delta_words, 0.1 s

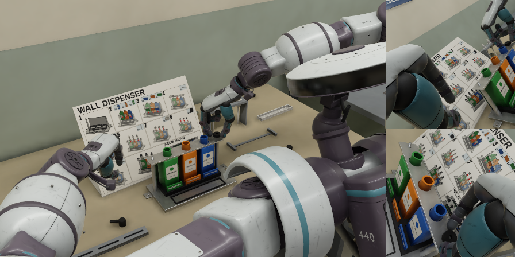R 62 713 1148, 2 100 1, -96 2 27, 12, tips 22 35 152, 23 79 154, 9 56 79. L -221 657 889, 10 87 49, -19 50 -85, 4, tips 21 -41 153, 24 -76 155, 8 -54 93. Base. Camera 1671, -1 52 85, 100 2 0

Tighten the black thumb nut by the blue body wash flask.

R left 1 away 1 tipnear 1 ccw 15 close 2t499502500i500500500 L away 1 tipaway 0 open 1t500499500i500500500m500500500 B500500500
